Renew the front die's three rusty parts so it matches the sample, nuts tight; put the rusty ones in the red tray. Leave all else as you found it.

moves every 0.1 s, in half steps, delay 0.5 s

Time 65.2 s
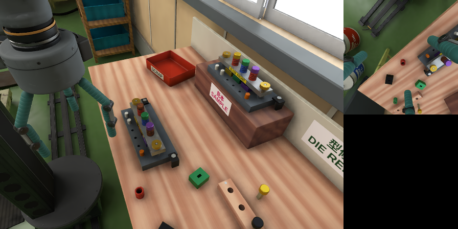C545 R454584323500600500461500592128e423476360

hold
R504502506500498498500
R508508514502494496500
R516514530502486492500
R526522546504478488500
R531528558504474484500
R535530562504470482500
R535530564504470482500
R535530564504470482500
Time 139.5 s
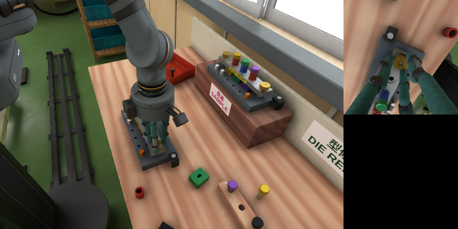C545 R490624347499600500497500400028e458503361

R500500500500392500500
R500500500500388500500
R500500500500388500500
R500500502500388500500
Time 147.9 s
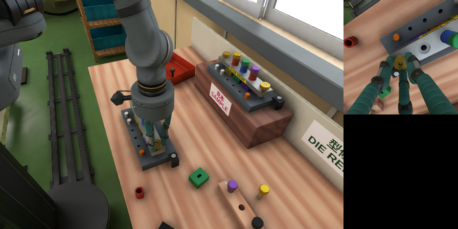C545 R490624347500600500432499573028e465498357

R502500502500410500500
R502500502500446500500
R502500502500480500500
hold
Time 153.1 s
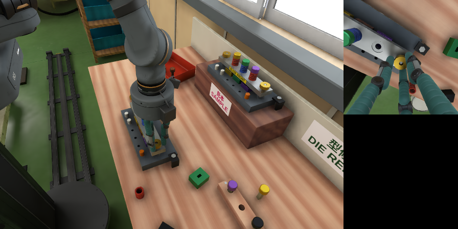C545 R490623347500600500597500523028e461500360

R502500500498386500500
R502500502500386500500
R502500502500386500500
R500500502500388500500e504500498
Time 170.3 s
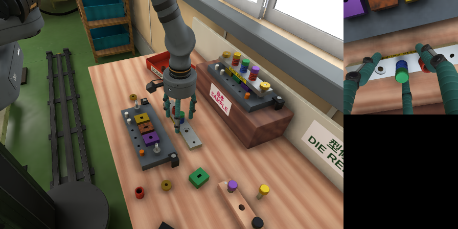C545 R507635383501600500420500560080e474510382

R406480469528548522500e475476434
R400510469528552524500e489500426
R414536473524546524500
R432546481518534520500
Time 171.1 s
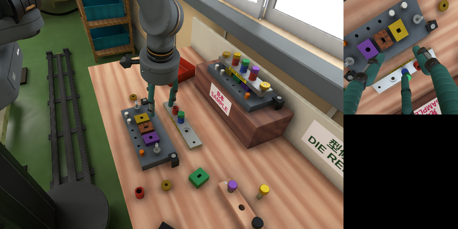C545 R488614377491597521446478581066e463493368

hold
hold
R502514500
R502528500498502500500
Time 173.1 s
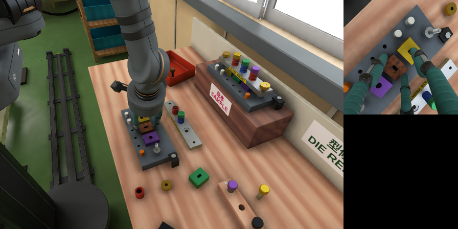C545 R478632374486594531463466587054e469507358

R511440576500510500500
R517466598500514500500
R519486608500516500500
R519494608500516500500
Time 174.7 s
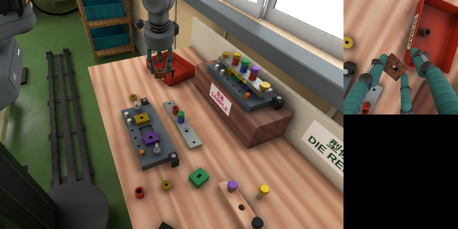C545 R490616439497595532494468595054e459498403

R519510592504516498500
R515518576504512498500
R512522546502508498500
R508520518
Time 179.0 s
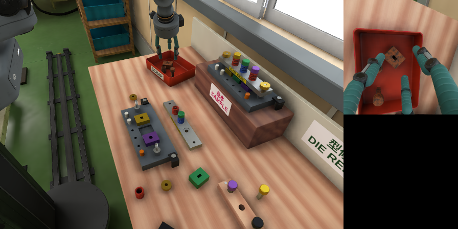C545 R498623476504594534511466594066e458516427

R517500392496482500500
R517500390498484502500
R515502392498484502500
R515502392498482502500
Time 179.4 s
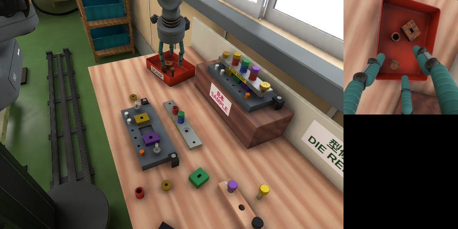C545 R501620453500594533499467594066e463509414

R517500392498482500500
R517500392500484500500
R517500392500484502500
R517500392498482502500
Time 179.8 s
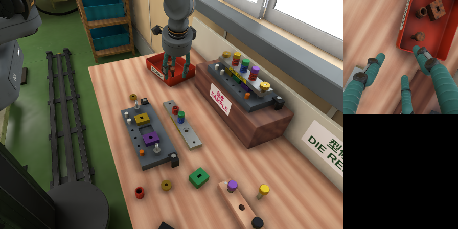C545 R505620427495595531485468594066e470506396

R517500394498482500500
R515500394500484500500
R515500392500484500500
R517500392500484502500
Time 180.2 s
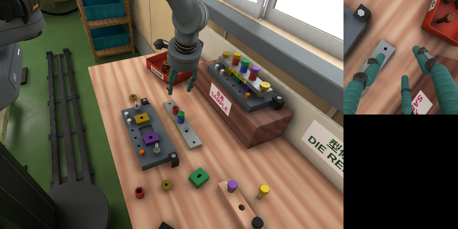C545 R508620407492595531475468591066e474506384

R517500392500484502500
R515500392500482500500
R515500392500482500500
R515500394502484500500
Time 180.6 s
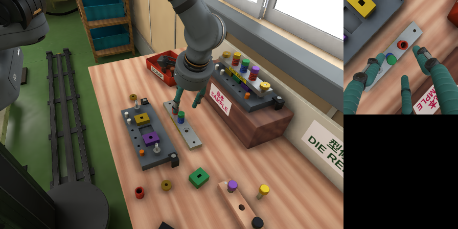C545 R511620384488595529463468588066e479507368

R517504396502484500500
R517510400502484500500
R513524414500486502500
R511534432500490500500
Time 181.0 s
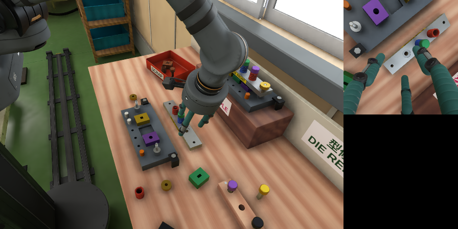C545 R514620361484595528452468582066e483511352

R506534462
R502528486500498500500
R502516500
hold
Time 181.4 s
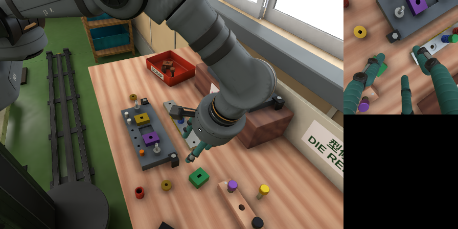C545 R518622337479594527443466574066e486521332

hold
hold
hold
hold
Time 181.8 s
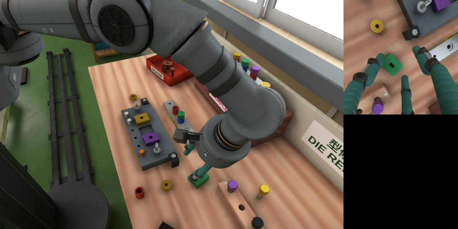C545 R519628332478594527441465572066e487528328

hold
hold
R502514500500500498500
R504530498
R502534498
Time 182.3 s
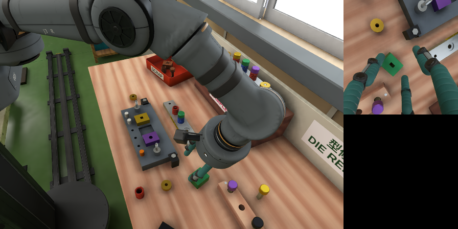C545 R519628332478594527441465573066e487528328

R502530498
R502522500
R500514500498500500480
R500508500
R500504500
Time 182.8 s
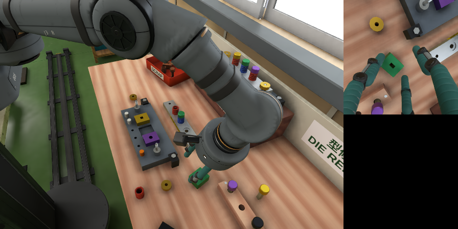C545 R519631332479594527440466573066e488530328

hold
hold
hold
hold
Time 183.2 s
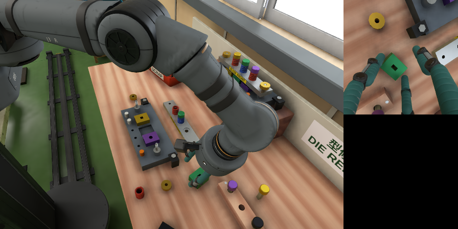C545 R519636331478594526440466573064e488535328

hold
hold
R498486502
R494470506500502498500
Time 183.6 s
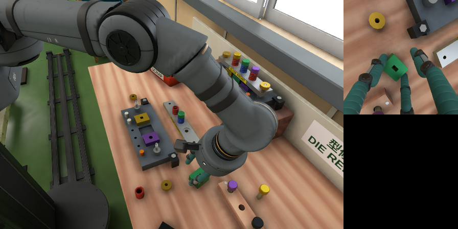C545 R519636331478594526440466573055e488535328

R480450522500504500500
R460440544500508500500
R443442559500510500500e467410552
R435450567500512502500e461420556
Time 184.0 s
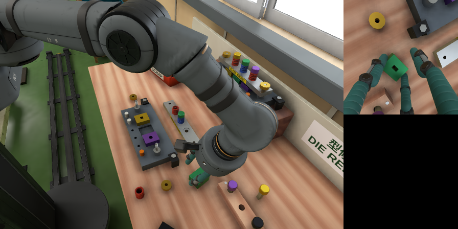C545 R519636331478594526440466573054e488535328

R431458571500512504500
R431462569500512504500
R431464569500512504500
R431464571500512502500
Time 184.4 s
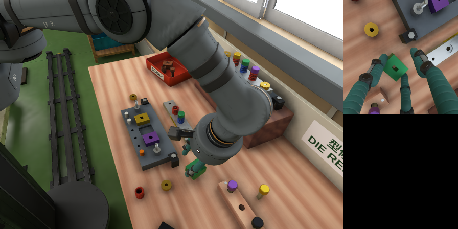C545 R515628336481594527443467575054e486522332

R429470573500512502500
R431480571502512504500
R439508563502512504500
R449536551502510502500
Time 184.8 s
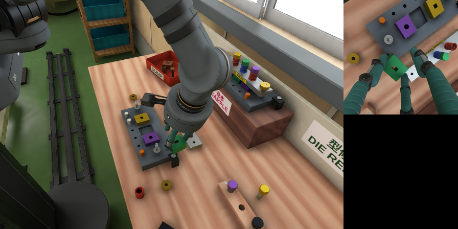C545 R501619351483595528450467580054e477505344

R466556534500506502500
R484562516
R494550506
R498530500
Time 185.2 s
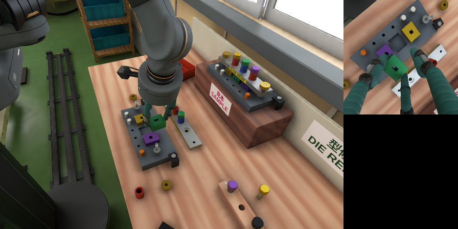C545 R486613366485594529458467585054e467494355

R500512498
hold
hold
hold
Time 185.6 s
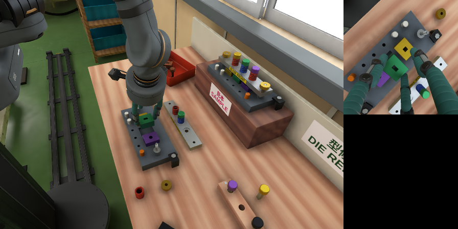C545 R479623374486594531463466586054e468499358

R498502500
R498506500
R500510500
R502512498
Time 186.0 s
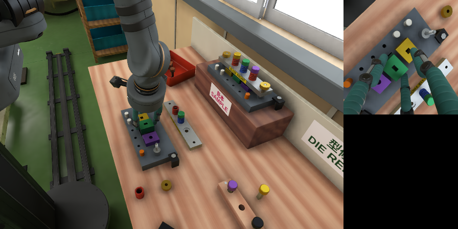C545 R479628374486594531462466586054e470503358

R500514498
R500514500
R500508500
hold
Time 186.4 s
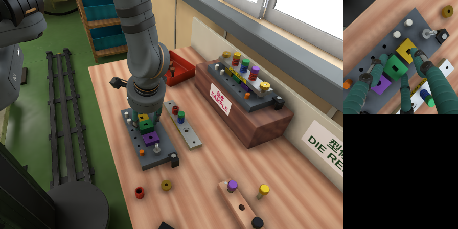C545 R478629374486594531463466586054e470503358

hold
hold
R500498500500502500512
hold
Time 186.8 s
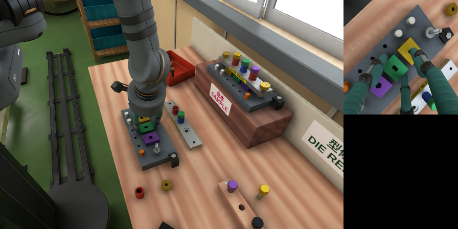C545 R478632374486594531462466586054e471506357

R500498500500500500500
hold
hold
hold
hold
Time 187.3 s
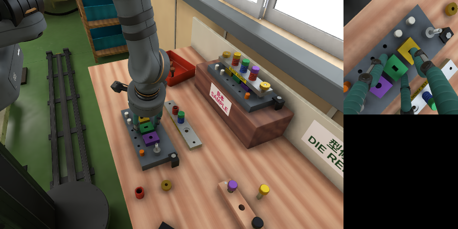C545 R479632374486594531463466587057e471506357

hold
R500482500
R504464502498498498514
R530452510492484492500
R560450521484470484500
R588460529478458480500
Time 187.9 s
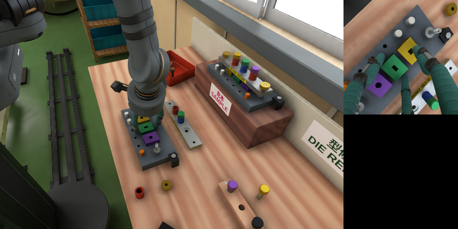C545 R478632374486594531463466586066e471506357

R600476531474450478500
R596492529474452480500
R584504527476458484500
R552516519484474490500
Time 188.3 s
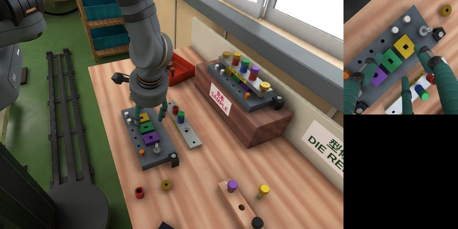C545 R483624375488596526455471584077e469500361

R522522508494488494500
R506516498
R500506496500500498500
hold
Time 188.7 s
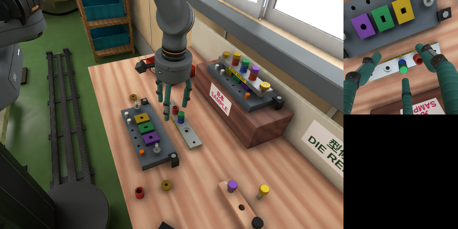C545 R503619382497600505426494567081e470497376

hold
R498520500
R498540500
R500554500
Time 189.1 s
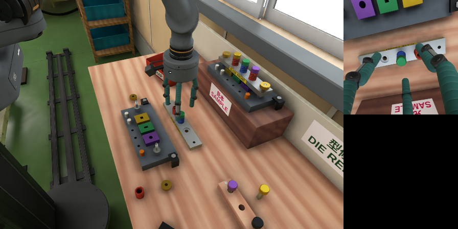C545 R508623383500600500420500560081e472502381

R500558502
R498552502500500500500
R500540500
R500526498
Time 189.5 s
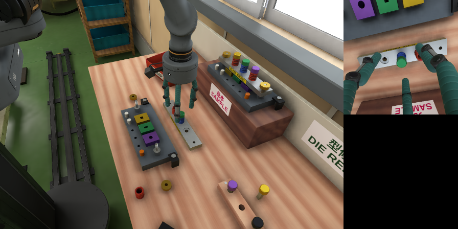C545 R507626383500600500420500560080e473502381

R500514498500500500470
R500506500
R500504500
hold
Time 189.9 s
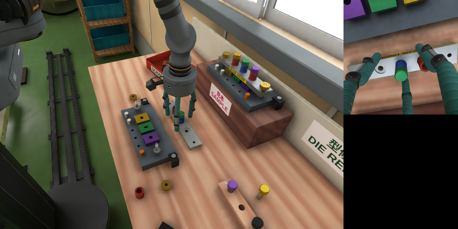C545 R507638383500600500420500560081e478513382

hold
hold
hold
hold
